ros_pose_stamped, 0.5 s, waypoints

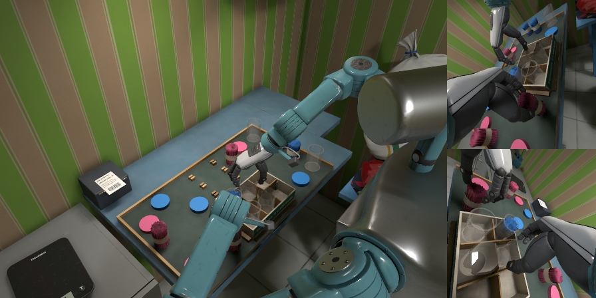R 476 -2 104, 4 -4 -100, 71 71 0, 55, tips 15 11 124, 22 81 125, 4 81 125. L 400 149 95, 0 0 -100, -71 71 0, 41, tips 15 -17 125, 21 -74 126, 4 -73 125. Base. Camera 35 558 824, 53 -55 -64, -73 -68 -2
right_pose: {position: {x: 0.4764, y: -0.0024, z: 0.1036}, orientation: {x: 0.382, y: 0.924, z: -0.013, w: 0.025}}
right_gripper: {position: 0.0549}
right_thumb: {thumb_x: 0.0154, thumb_y: 0.0112, thumb_z: 0.1244}
right_index: {index_x: 0.0215, index_y: 0.0810, index_z: 0.1254}
right_middle: {middle_x: 0.0040, middle_y: 0.0811, middle_z: 0.1254}
left_pose: {position: {x: 0.4005, y: 0.1493, z: 0.0949}, orientation: {x: -0.384, y: 0.923, z: 0.000, w: 0.001}}
left_gripper: {position: 0.0411}
left_thumb: {thumb_x: 0.0149, thumb_y: -0.0173, thumb_z: 0.1246}
left_index: {index_x: 0.0214, index_y: -0.0738, index_z: 0.1257}
left_middle: {middle_x: 0.0038, middle_y: -0.0730, middle_z: 0.1253}
base: {forward: 0.0000, left: 0.0000, turn_left: 0.000}

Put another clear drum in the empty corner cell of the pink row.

right_pose: {position: {x: 0.4564, y: -0.0854, z: 0.1540}, orientation: {x: 0.382, y: 0.924, z: -0.008, w: 0.018}}
right_gripper: {position: 0.0583}
right_thumb: {thumb_x: 0.0154, thumb_y: 0.0095, thumb_z: 0.1244}
right_index: {index_x: 0.0215, index_y: 0.0831, index_z: 0.1254}
right_middle: {middle_x: 0.0041, middle_y: 0.0832, middle_z: 0.1254}
left_pose: {position: {x: 0.4019, y: 0.1377, z: 0.1612}, orientation: {x: -0.383, y: 0.924, z: 0.000, w: 0.001}}
left_gripper: {position: 0.0238}
left_thumb: {thumb_x: 0.0159, thumb_y: -0.0293, thumb_z: 0.1226}
left_index: {index_x: 0.0209, index_y: -0.0660, index_z: 0.1241}
left_middle: {middle_x: 0.0039, middle_y: -0.0684, middle_z: 0.1244}
base: {forward: 0.0001, left: 0.0002, turn_left: 0.000}
